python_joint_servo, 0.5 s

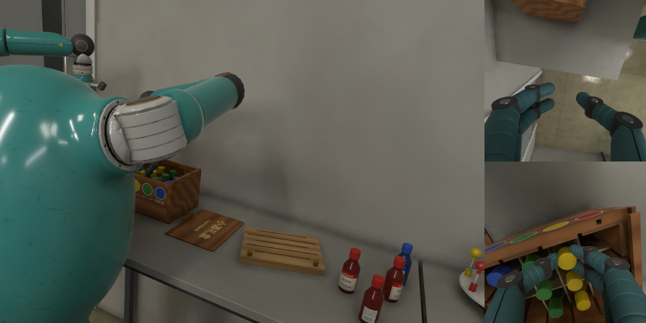R joints 109 24 -91 88 100 -68 9, 417 91 132, 3 9 -100, 25 96 9, 11, tips 0 -15 145, 12 13 147, -12 13 147. L joints 92 92 -66 114 -72 94 -129, 393 331 270, 0 -1 -100, -99 -12 0, 28, tips 0 23 145, 12 -22 147, -12 -22 146. Torso joints 478. Base. Camera -456 -618 541, 88 37 -29, 42 -90 12
right.servo_j([1.896, 0.417, -1.589, 1.543, 1.749, -1.192, 0.158])
right.gripper.move(0.011)
right.move_thumb(0.000, -0.015, 0.145)
right.move_index(0.012, 0.013, 0.147)
right.move_middle(-0.012, 0.013, 0.147)
left.servo_j([1.598, 1.597, -1.156, 1.985, -1.261, 1.633, -2.243])
left.gripper.move(0.028)
left.move_thumb(0.000, 0.023, 0.145)
left.move_index(0.012, -0.022, 0.147)
left.move_middle(-0.012, -0.022, 0.146)
torso.move(0.478)
base.move(0.000, 0.000, 0.000)

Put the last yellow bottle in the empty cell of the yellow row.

right.servo_j([1.879, 0.411, -1.599, 1.546, 1.728, -1.176, 0.165])
right.gripper.move(0.000)
right.move_thumb(0.000, 0.001, 0.138)
right.move_index(0.012, 0.001, 0.142)
right.move_middle(-0.012, 0.001, 0.142)
left.servo_j([1.597, 1.596, -1.156, 1.984, -1.261, 1.633, -2.243])
left.move_index(0.012, -0.021, 0.147)
left.move_middle(-0.012, -0.021, 0.146)
